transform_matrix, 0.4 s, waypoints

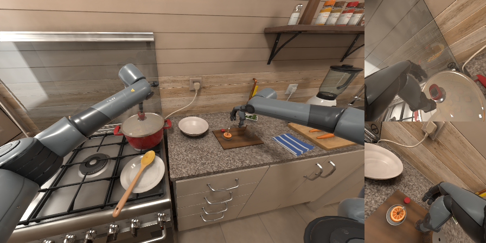R 628 -489 118, 1 -1 -100, 100 -7 1, 53, tips 17 11 124, 27 79 125, 6 81 125, -13 40 67. L 761 45 226, 12 3 -99, -97 -19 -12, 62, tips 17 -7 124, 27 -86 125, 6 -86 125, -16 -86 121. Base. Head -15 34. Camera 136 -23 521, 80 -22 -56, -26 -97 0
right matrix: 0.068 0.998 0.012 0.628 0.998 -0.068 -0.011 -0.489 -0.010 0.013 -1.000 0.118; gripper: 0.053; thumb: 0.017 0.011 0.124; index: 0.027 0.079 0.125; middle: 0.006 0.081 0.125; ring: -0.013 0.040 0.067
left matrix: 0.194 -0.974 0.116 0.761 -0.981 -0.191 0.028 0.045 -0.006 -0.119 -0.993 0.226; gripper: 0.062; thumb: 0.017 -0.007 0.124; index: 0.027 -0.086 0.125; middle: 0.006 -0.086 0.125; ring: -0.016 -0.086 0.121
base: 0.000 0.000 0.000
head: -0.263 0.595

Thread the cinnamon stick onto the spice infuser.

right matrix: 0.366 0.930 0.025 0.631 0.931 -0.365 -0.029 -0.515 -0.018 0.034 -0.999 0.118; gripper: 0.027; thumb: 0.017 0.026 0.123; index: 0.026 0.068 0.124; middle: 0.006 0.068 0.124; ring: -0.013 0.040 0.066
left matrix: 0.193 -0.974 0.116 0.760 -0.981 -0.191 0.029 0.045 -0.006 -0.119 -0.993 0.226
base: 0.000 0.000 0.001
head: -0.261 0.595
